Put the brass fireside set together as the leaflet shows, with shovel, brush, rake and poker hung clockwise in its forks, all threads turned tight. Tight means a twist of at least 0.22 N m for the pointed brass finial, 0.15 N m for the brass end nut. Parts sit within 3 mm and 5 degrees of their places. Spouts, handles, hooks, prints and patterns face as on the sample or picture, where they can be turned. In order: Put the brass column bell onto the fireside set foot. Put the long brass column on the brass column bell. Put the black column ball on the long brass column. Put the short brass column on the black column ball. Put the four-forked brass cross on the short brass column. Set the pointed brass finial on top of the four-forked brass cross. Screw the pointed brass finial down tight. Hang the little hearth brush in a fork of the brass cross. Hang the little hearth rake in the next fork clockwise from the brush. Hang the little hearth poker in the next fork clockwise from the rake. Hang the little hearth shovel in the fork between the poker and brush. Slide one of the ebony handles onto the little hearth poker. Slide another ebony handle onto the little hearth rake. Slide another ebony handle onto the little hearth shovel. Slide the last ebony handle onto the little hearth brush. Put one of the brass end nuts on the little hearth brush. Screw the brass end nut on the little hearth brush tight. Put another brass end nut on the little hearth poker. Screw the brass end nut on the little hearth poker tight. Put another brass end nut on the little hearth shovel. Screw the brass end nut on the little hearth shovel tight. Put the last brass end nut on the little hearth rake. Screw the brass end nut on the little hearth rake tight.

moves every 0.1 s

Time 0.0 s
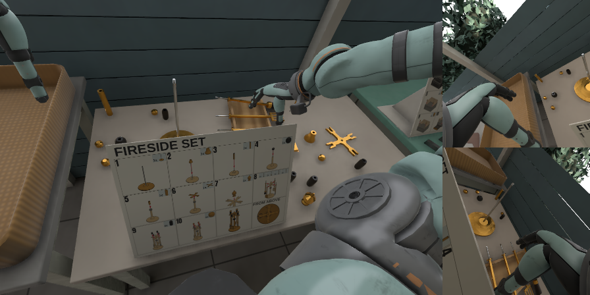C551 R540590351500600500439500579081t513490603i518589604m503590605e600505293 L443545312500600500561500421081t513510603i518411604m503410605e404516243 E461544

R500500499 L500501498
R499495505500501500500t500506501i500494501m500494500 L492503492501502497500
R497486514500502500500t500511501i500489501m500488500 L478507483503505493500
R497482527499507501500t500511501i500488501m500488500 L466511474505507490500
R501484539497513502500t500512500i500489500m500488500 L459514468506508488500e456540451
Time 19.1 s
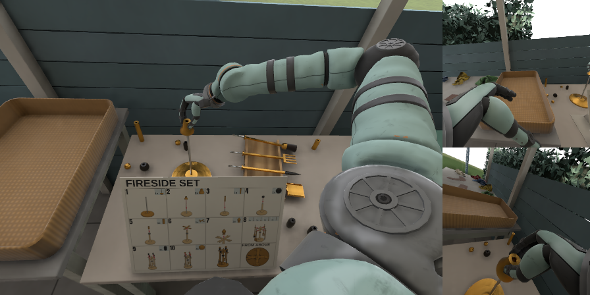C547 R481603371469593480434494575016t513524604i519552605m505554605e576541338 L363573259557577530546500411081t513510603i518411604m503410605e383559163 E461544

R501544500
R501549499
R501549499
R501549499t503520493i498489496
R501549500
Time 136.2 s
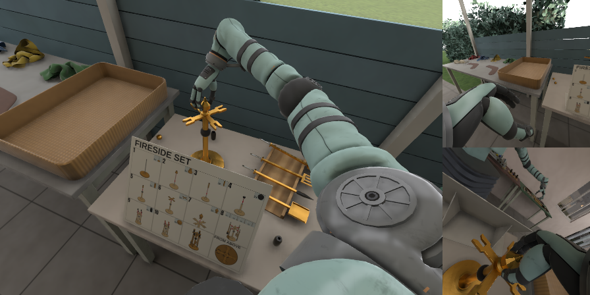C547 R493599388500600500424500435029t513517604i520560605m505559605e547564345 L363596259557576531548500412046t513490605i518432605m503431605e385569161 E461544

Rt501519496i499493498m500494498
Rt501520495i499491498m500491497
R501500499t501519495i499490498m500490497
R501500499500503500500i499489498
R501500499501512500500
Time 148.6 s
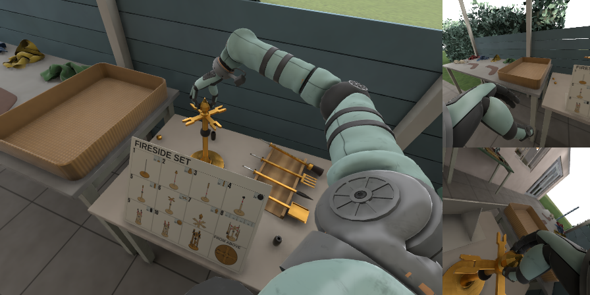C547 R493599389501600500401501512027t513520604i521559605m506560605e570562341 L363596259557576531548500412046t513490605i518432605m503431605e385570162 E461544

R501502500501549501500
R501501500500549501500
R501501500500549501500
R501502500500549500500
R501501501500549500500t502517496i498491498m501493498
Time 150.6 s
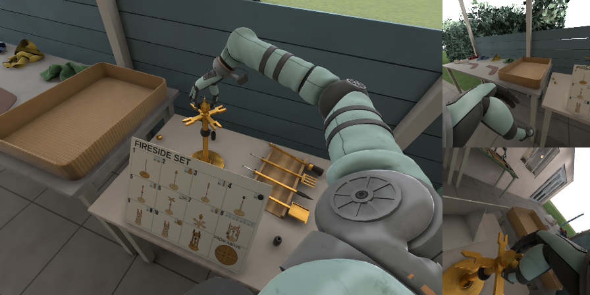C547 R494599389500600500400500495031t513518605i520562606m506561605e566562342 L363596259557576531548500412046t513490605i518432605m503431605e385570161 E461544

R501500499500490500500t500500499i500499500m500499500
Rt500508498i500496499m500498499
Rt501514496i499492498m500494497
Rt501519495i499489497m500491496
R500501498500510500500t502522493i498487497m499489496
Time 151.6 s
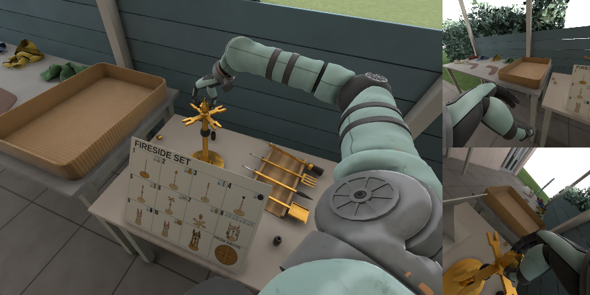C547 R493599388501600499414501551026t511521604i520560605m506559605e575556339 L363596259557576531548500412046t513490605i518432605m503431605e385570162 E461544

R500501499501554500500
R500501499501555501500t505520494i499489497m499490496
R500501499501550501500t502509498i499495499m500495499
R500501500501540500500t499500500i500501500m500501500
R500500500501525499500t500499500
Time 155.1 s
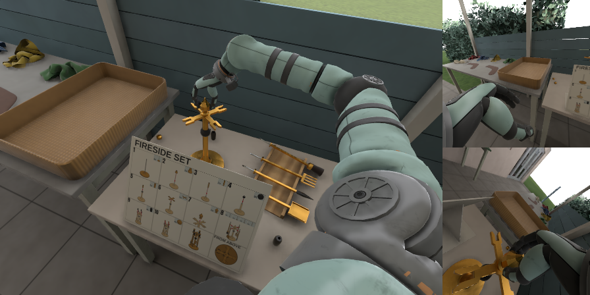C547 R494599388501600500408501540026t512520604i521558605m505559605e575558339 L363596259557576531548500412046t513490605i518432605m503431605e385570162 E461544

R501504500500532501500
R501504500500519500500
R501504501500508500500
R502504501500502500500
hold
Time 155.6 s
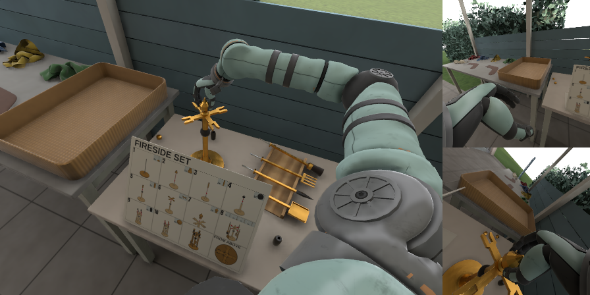C547 R493599388500600500425500566026t512520604i521557605m505558605e576555339 L363596259557576531548500412046t513490605i518432605m503431605e385570162 E461544

hold
R502504500500508500500
R502504500500518500500
R502504500500524499500
R501504500500525499500
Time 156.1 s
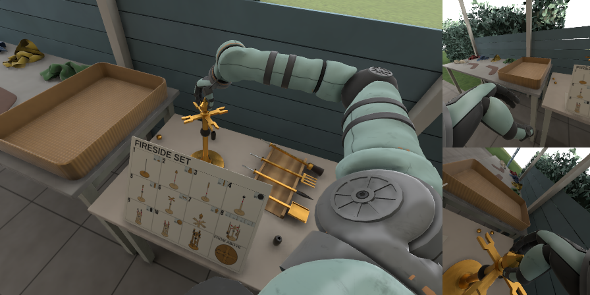C547 R493599388500600500441500581026t512520604i521557605m505558605e575554339 L363596259557576531548500412046t513490605i518432605m503431605e385570162 E461544

R501504501500518500500t505524493i497488497m499487495
R502504501500508500500
hold
hold
R502504500500511500500
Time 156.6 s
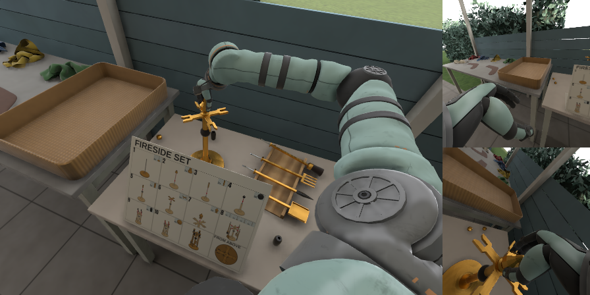C547 R493599388500600500455500589026t512519604i520557605m504558605e574554340 L363596259557576531548500412046t513490605i518432605m503431605e385570162 E461544

R502504500500522500500
R502504501500526500500
R502504500500524499500
R502504500500515499500
R502504501500506500500
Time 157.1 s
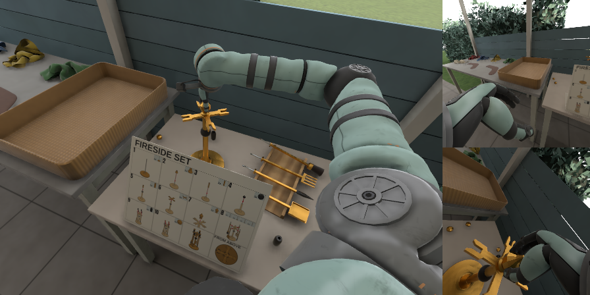C547 R494599388500600500490500600025t510520604i521557605m504558605e568555342 L363596259557576531548500412046t513490605i518432605m503431605e385569162 E461544

R502504501500502500500
Rt508524492
R502504500500502499500
R502504500500510499500
R502504501500518500500
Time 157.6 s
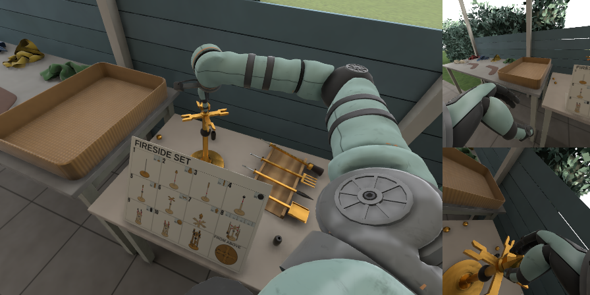C547 R493599388500600500497500600025t510520604i521557605m504558605e566555343 L363596259557576531548500412046t513490605i518432605m503431605e385569162 E461544

R502504500500521500500
R502504500500520500500
R502504500500513500500
R503504500t511524492i497488496
hold
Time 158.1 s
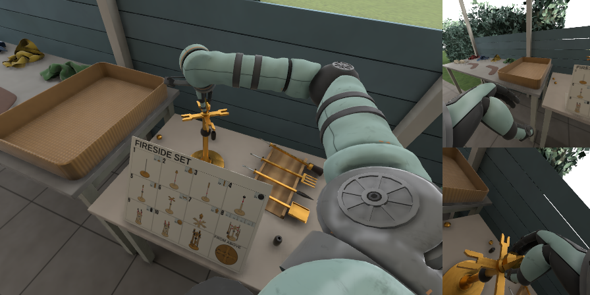C547 R493599388499600501522499598025t508520604i521557605m505558605e561555344 L363596259557576531548500412046t513490605i518432605m503431605e385569162 E461544

hold
R503502500499502499500t507513497i498494498m500494498
R503500500t499500500i500500501m500499500
Rt500499500i500501500m500501500
Rt500499500i500501500m500502500
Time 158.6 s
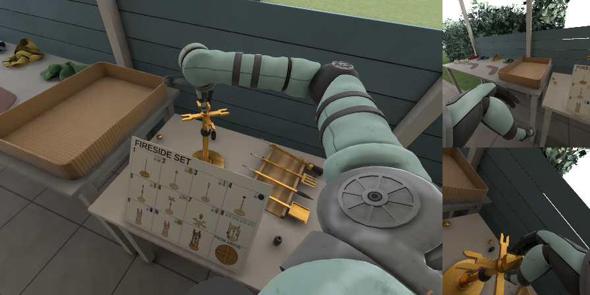C547 R494599388500600500523500597028t508518604i521558606m505559605e561555344 L363596259557576531548500412046t513490605i518432605m503431605e385569161 E461544

Rt500499500i500502500
Rt500498500i500502500m500503500
Rt502493500i499509500m500508500
Rt503494500i499507500m500506500
R500501500t503496501
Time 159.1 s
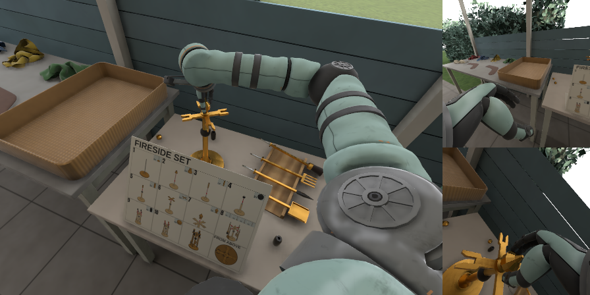C547 R494599388500600500524500597041t510512604i521566606m505566605e560555344 L363595259557576531548500412046t513490605i518432605m503431605e385569161 E461544

Rt503499501
Rt502500500
hold
hold
R500488499t500497500i500504500m501504500
R501474500
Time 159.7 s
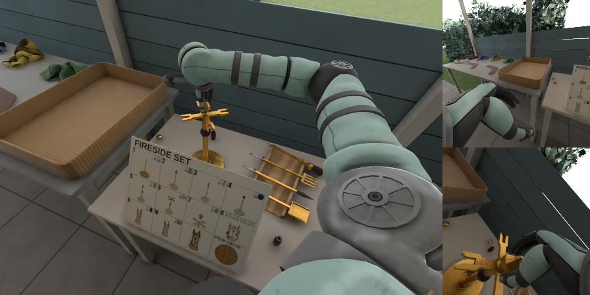C547 R493597388500600500524500597044t512511604i520568606m505568605e560554344 L363595259557576531548500412046t513490605i518432605m503431605e385569161 E461544

R503466501
R507464504m500501500
R521472514497502498500
R536484523494504496500
R545499525493505495500
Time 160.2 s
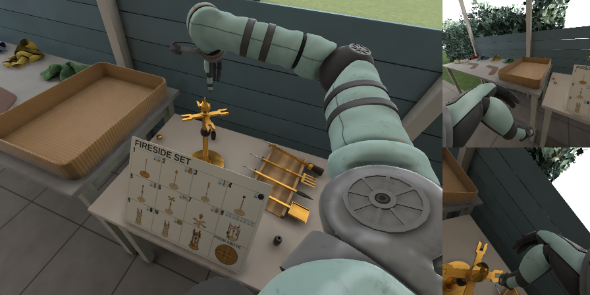C547 R502582394503600495527504596049t512508605i520571606m506570605e563546344 L363596259557576531548500412046t513490605i518432605m503431605e385569162 E461544

R549510522493506495500
R550518518494506495500
R549522514495505496500
R548525510496505496500
R547528507496505496500
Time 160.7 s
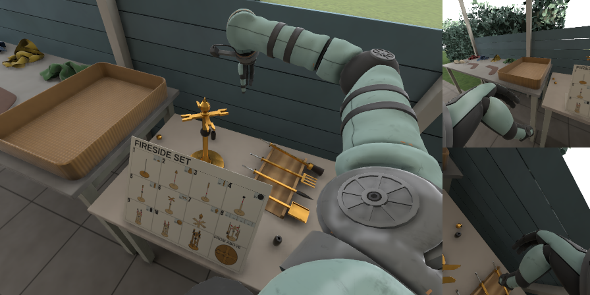C547 R526589403509598484536512593049t512508605i520571606m506570605e573547340 L363595259557576531548500412046t513490605i518432605m503431605e385569161 E461544

R546530504497504496500
R545531501498504497500
R545532498498504497500
R544533497499504497500
R543534495500503497500
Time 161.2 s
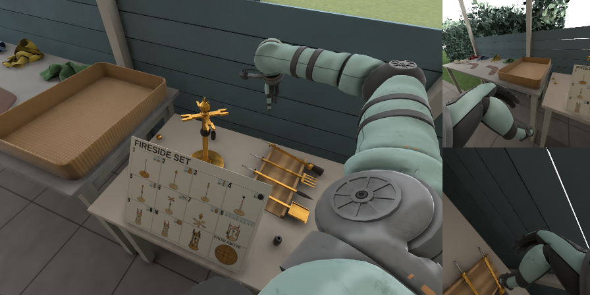C547 R554608403514596477545514588049t512508605i520571606m506570605e583549335 L363595259557576531548500412046t513490605i518432605m503431605e385569161 E461544

R542535492500503498500
R542535490501503498500
R541535489501502498500
R540535488502502498500
R540536486503502499500
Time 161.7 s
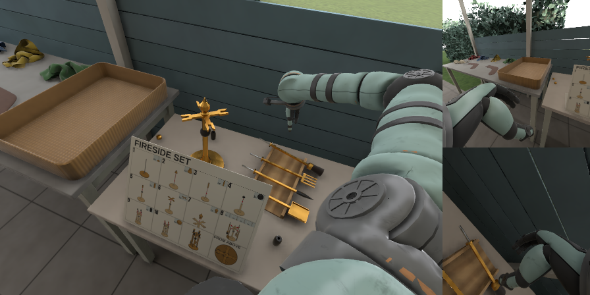C547 R576627398517596478549511586049t512508605i520571606m506570605e591550329 L363595259557576531548500412046t513490605i518432605m503431605e385569161 E461544

R539536484504502499500
R538537482504502499500
R537537481505501500500
R535536480506501500500
R529531482505501500500
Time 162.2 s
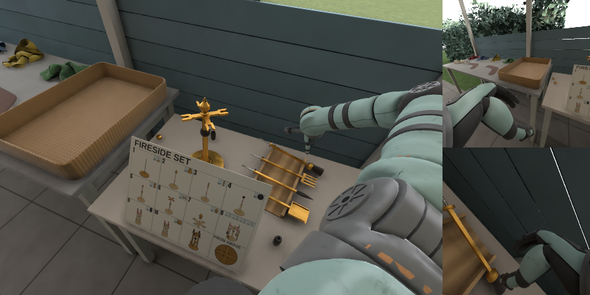C547 R595645390518597485552504585049t512508605i520571606m506570605e597553324 L363595259557576531548500412046t513490605i518432605m503431605e385569161 E461544

R522525485504500500500
R513517491
R505510497
hold
hold
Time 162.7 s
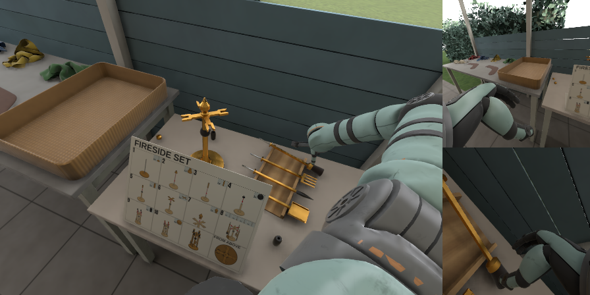C547 R603655385517598489552500585049t512508605i520571606m506570605e598557323 L363595259557576531548500412046t513490605i518432605m503431605e385569162 E461544

hold
R500501499
R500502499t500503500i500498500m500497500
R501510499t500505500i500496500m500495500
R502519499501501499500i500496500m500495500e495513503
R503523499t500504500i500495500m500496500
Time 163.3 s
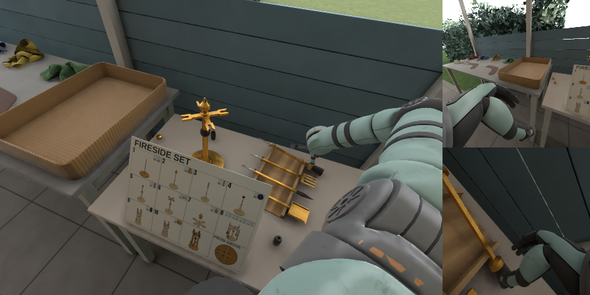C547 R603659385518598489553500585042t512512605i520568606m505566605e597560324 L363596259557576531548500412046t513490605i518432605m503431605e385570162 E461544

R503523498i499498500
R504521497t501510498i499495499m500495498
R504517498t500502500i500498500m500498500
R502510499t500499500m500501500
Rm500502501
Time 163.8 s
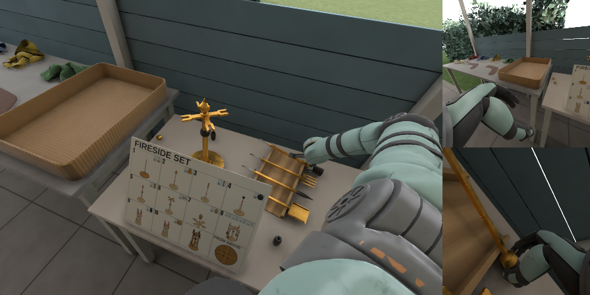C547 R605669384518598489553499585033t513517604i520563606m505563605e595569324 L363596259557576531548500412046t513490605i518432605m503431605e385570162 E461544

hold
Rt500502500i500496500m500497500
Rt500505500i500494500m500495500
Ri500494500m500495500
Rt500504500i500494500m500495500
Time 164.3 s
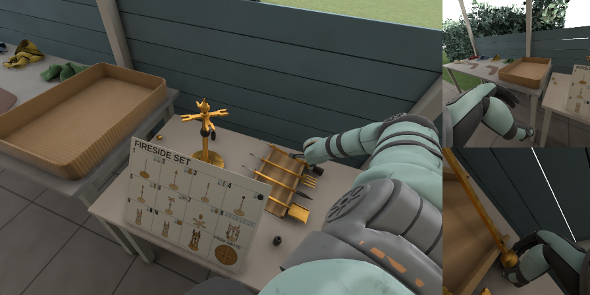C547 R605669384518598490553499585027t512519604i520558606m505559605e595569324 L363596259557576531548500412046t513490605i518432605m503431605e385570162 E461544

Rt500499500m500495500
Rt500501500i500498500m500499500
Rt501510498i499495498m500497498
Rt502520495i499492497m500494497
Rt502524492i498489496m499491496
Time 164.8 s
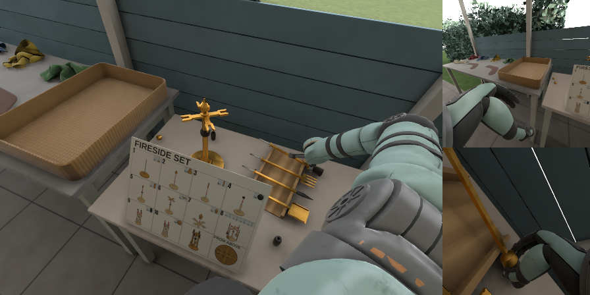C547 R605669384518598490553499585024t512520604i520556605m506557605e595569324 L363596259557576531548500412046t513490605i518432605m503431605e385570162 E461544

hold
Ri498487496m499490497
Rt502521493
hold
R500499499
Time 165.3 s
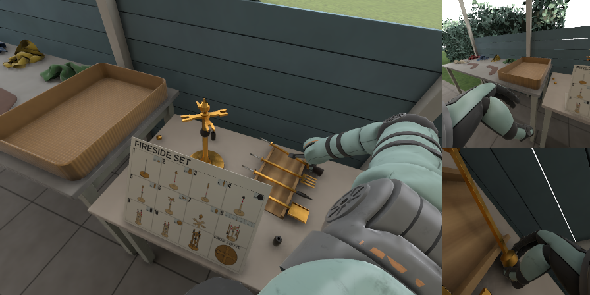C547 R605669384518598490553499585023t512521604i520556605m505556605e595569324 L363596259557576531548500412046t513490605i518432605m503431605e385570162 E461544

R500489499500500501500
R500478500501499502500
R498472500503496507500
R495470501505494512500
R489472503506492514500
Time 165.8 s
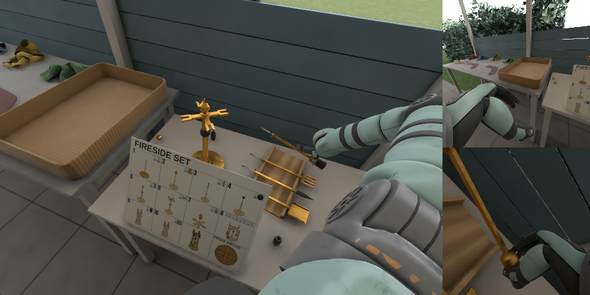C547 R602656385507600496547500588023t512521604i520556605m505556605e599556322 L363596259557576531548500412046t513490605i518432605m503431605e385570162 E461544

R482477505507492515500
R477481507507492516500
R475485508506492516500
R473487509505492515500
R471488511505492516500
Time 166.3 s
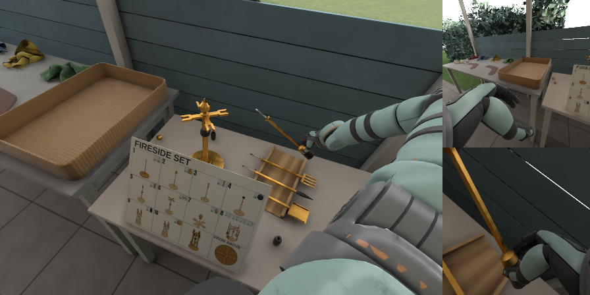C547 R588647390479597506533501594023t512521604i520556605m505556605e602549319 L363596259557576531548500412046t513490605i518432605m503431605e385570162 E461544

R470489512506492516500
R470489512505491516500
R470488513504491516500
R470488514504492516500
R468487514504492516500
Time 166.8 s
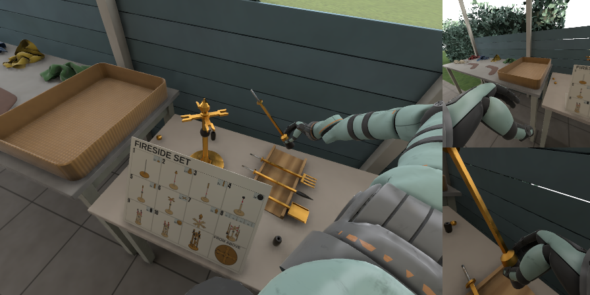C547 R570640397450586508517500599023t512521604i520556605m505556605e604555317 L363596259557576531548500412046t513490605i518432605m503431605e385570162 E461544

R468486515503491516500
R468484516503491516500
R469483515502492516500
R473484513501493513500e492513506
R480486511501494510500e492512507
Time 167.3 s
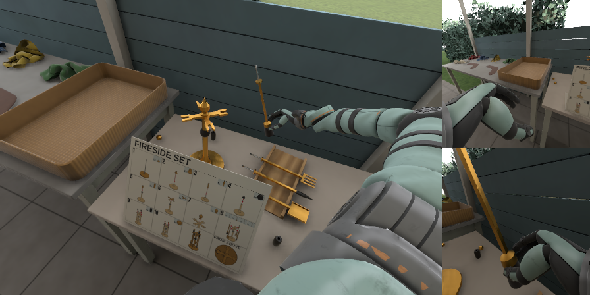C547 R554630405428570502502499600022t511521604i520556605m505555605e600562320 L363596259557576531548500412046t513490605i518432605m503431605e385570161 E461544

R489492506
hold
hold
hold
R501503499 L500504499
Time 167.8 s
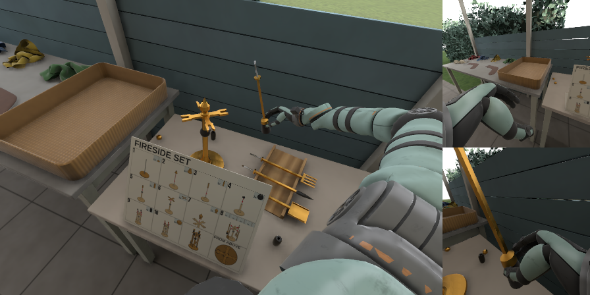C547 R552629406426568501500499600022t511521604i520556605m505555605e599564322 L363596259557576531548500412046t513490605i518432605m503431605e385570162 E461544

R501510500e498504503 L500511500e499508500
R500519500e497509506 L500520500e498516500
R500525500e497515506 L500525500e498522500
R500525500e497516505 L500526500e499522500
R501522499e497514504 L500523499500500500500e499519500
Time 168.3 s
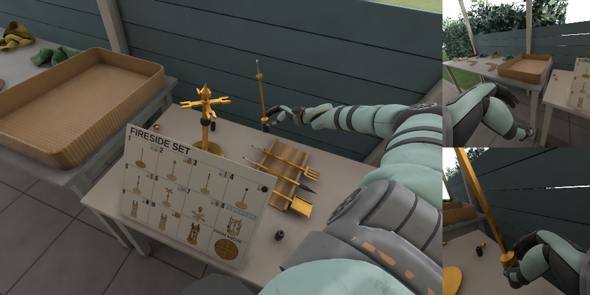C548 R555631402427568501501499600022t511521604i520556605m505555605e600560320 L366598256557576530547499412046t513490605i518432605m503431605e387568158 E461544

R501517499e498511504 L501517498e498515499
R501510499e500506503 L501510498e498512498
R500502499500500501500e500499502 L501503498
hold
hold
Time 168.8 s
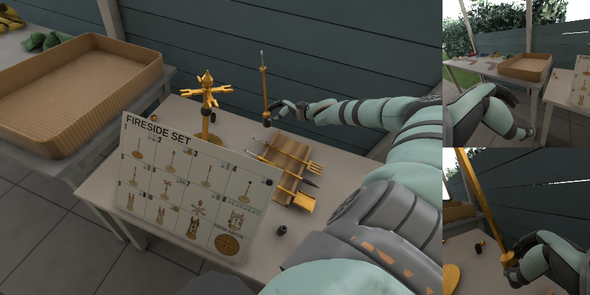C550 R557627399426567501501499600022t511521604i520556605m505555605e602556318 L368593253557576530547500412046t513490605i518432605m503431605e389566155 E461544

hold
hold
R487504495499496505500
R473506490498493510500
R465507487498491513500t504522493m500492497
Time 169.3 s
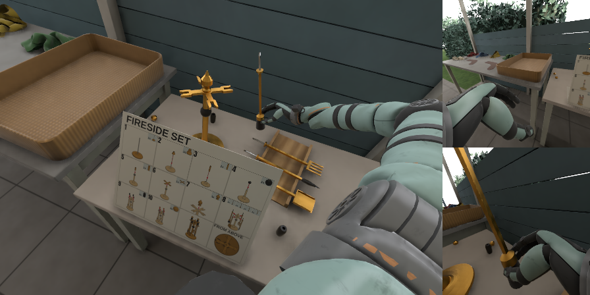C549 R549628397420560495494500600022t511521604i520556605m505555605e601560319 L368594253557576530547500412046t513490605i518432605m503431605e389567155 E461544

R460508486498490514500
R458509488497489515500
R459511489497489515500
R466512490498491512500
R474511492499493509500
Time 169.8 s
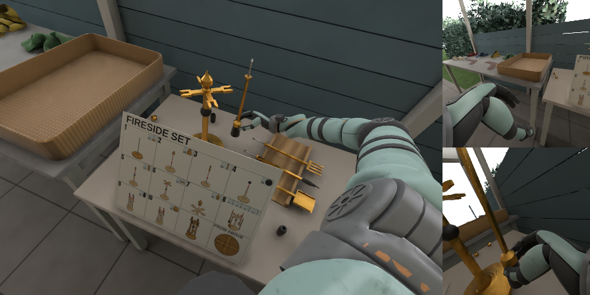C549 R529633391411539478476501597022t511521604i520556605m505555605e593575323 L368594253557576530547499412046t513490605i518432605m503431605e389567155 E461544

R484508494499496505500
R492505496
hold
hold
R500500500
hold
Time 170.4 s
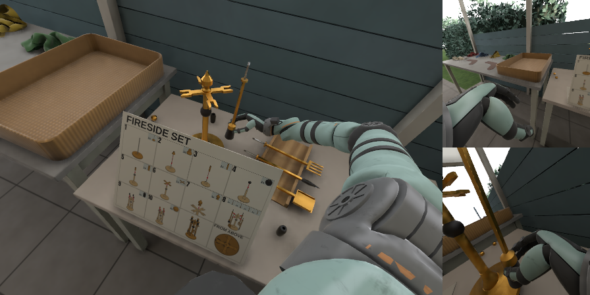C549 R524635389410535474473501596022t511521604i520556605m505555605e589578324 L368594253557576530547500412046t513490605i518432605m503431605e389567155 E461544

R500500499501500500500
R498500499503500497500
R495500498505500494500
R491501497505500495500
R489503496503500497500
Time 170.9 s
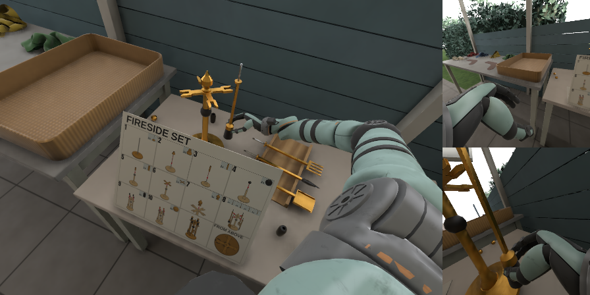C549 R523635389412541476473497596022t511521604i520556605m505555605e590577323 L368594253557576530547500412046t513490605i518432605m503431605e389567155 E461544

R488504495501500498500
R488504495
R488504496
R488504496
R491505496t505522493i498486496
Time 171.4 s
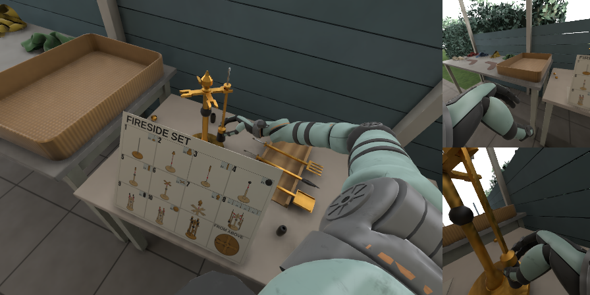C549 R515637387413544477473497596022t511521604i520556605m505555605e589579324 L368594253557576530547500412046t513490605i518432605m503431605e389567155 E461544

R496506498
R499504499
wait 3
Rt502511497i499493498m500496499
Rt499500500i500499500m500499500
Rt500499500i500501500m500501500
Rt500499500i500502500m500502500
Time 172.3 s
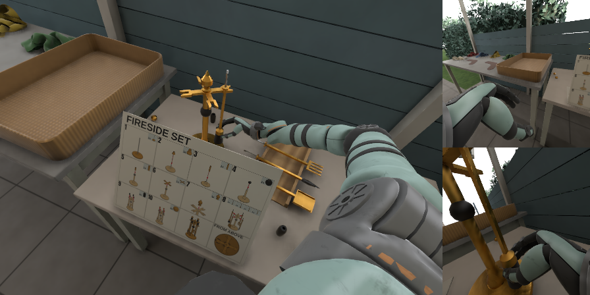C549 R514639387413543477473496596026t512519604i520558606m505557605e588581324 L368594253557576530547500412046t513490605i518432605m503431605e389567155 E461544

Rt500499500i500502500m500503500
Rt500498500i500503500m500503500
Rt501495500i500506500m500506500
Rt501496500i500505500
Rt501498500
hold
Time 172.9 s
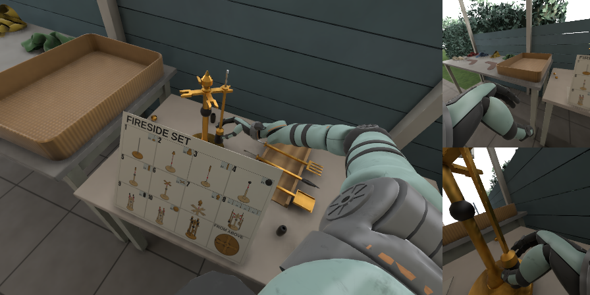C549 R514639387413544477473497596036t512515604i520564606m505563605e588580324 L368594253557576530547500412046t513490605i518432605m503431605e389567155 E461544

hold
hold
hold
hold
R511495502t500501500i500498499
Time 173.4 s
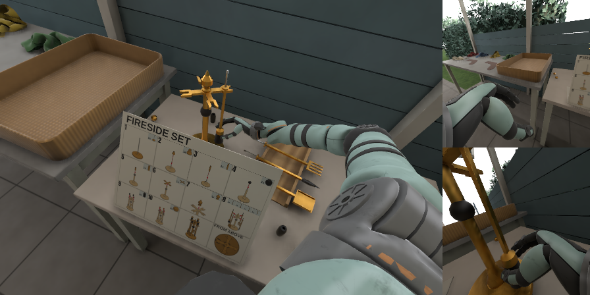C549 R514639387413544477473497596036t513515604i520564606m505563605e588580324 L368594253557576530547500412046t513490605i518432605m503431605e389567155 E461544

R521490505501499499500t501507499i500495499m500497499
R520490506503494496500t500502500i500497500m500498500
R514492505504488493500t500505500i500498500m500498500
R512493503505486491500t501512498i499494499m500494499 L500501500
R512492503506485490500t500501500i500499500m500499500
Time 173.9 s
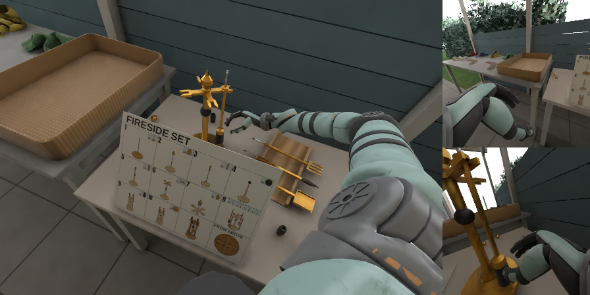C549 R522634389420551469461495592028t513520604i520560605m505561605e588573327 L368594253557576530547500412046t513490605i518432605m503431605e388567155 E461544

R512492502506485490500t500496501i500502501
R512491502506485490500i500503501
R512491501506485491500i500502500
R512491501506485491500
R512491500506485491500
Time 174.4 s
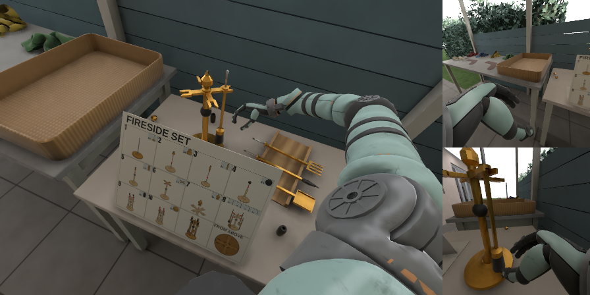C549 R530630390444570455434495575029t513518605i520560605m505560605e584567331 L368594253557576530547499412046t513490605i518432605m503431605e389567155 E461544

R512491499507485492500
R512491498507484492500
R513491497507484492500
R513492496506484493500
R513492495506484493500
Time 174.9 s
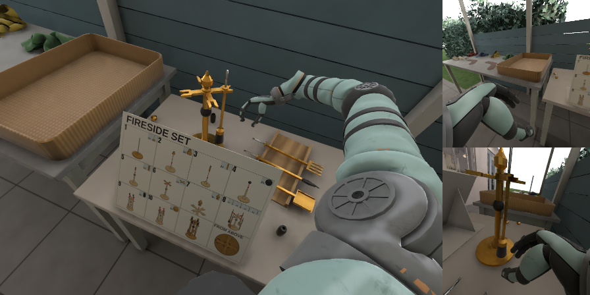C549 R538625388469582452414498551030t513518605i520561605m505560605e580562334 L368594253557576530547500412046t513490605i518432605m503431605e389567155 E461544

R513492495507484494500
R514493494507484494500
R515495493507484494500
R515495492507484495500
R516496491507483496500
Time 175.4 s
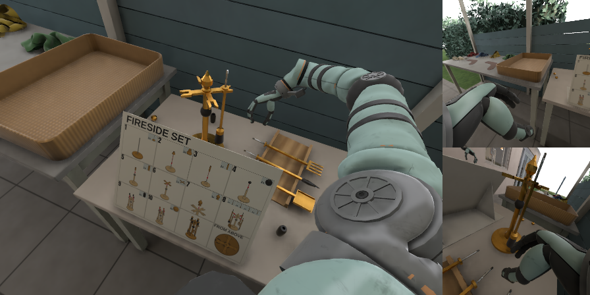C549 R546622385493591458403503524030t513518605i520561605m505560605e581556334 L368594253557576530547499412046t513490605i518432605m503431605e389567155 E461544

R516497491506483497500
R517498491506483497500
R518499491506483497500
R518500491506483498500
R518502490506483499500
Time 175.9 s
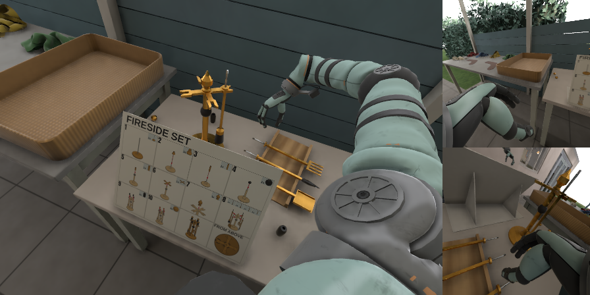C549 R556621381510595470401508492030t513518605i520561605m505560605e584552333 L368594253557576530547499412046t513490605i518432605m503431605e389567155 E461544

R519503490506483500500
R519504491506482500500
R519505491505482501500
R519506491505483502500
R518507491505483503500
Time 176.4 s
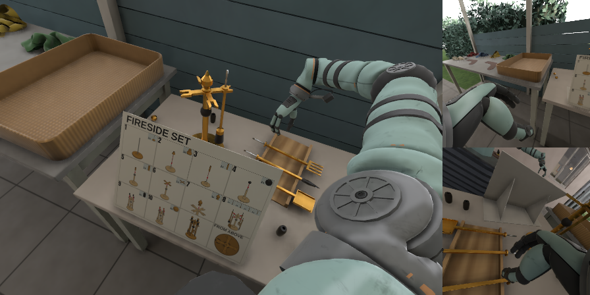C549 R565623377516597484407509463030t513518605i520561605m505560605e588549330 L368594253557576530547499412046t513490605i518432605m503431605e389567155 E461544

R519508492504482503500
R519510492503482504500
R518511493503483505500
R517512493503483505500
R517513493502483505500
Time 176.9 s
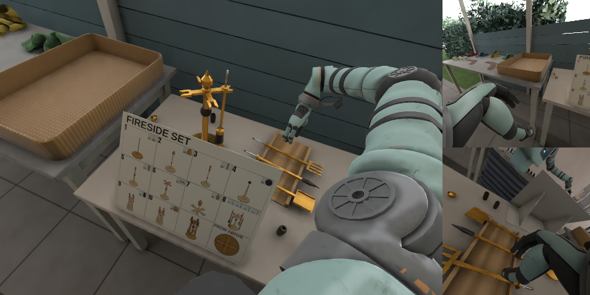C549 R576628373510599497426506433030t513518605i520561605m505560605e590551329 L368594253557576530547499412046t513490605i518432605m503431605e389567155 E461544

R516514495502483506500
R513515496501483506500
R509514497501486505500
R505512498501490504500
R502509499
